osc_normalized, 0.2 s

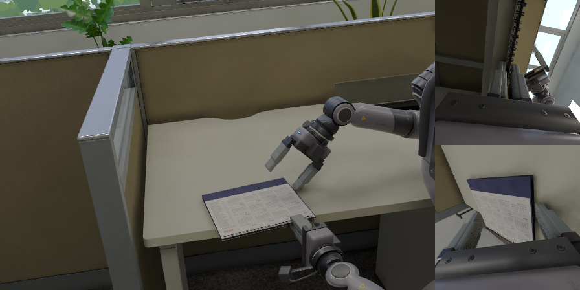R 336 -416 51, 70 11 -71, -70 -10 -71, 94. L 344 -271 5, 14 -99 -1, 0 -1 100, 11. Camera 581 556 618, -8 -90 -43, -99 12 -8

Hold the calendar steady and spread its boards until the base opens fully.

[0.037, 0.005, -0.011, 0.000, 0.000, 0.000, -1.00, 0.000, 0.000, 0.000, 0.000, 0.000, 0.000, 0.84]
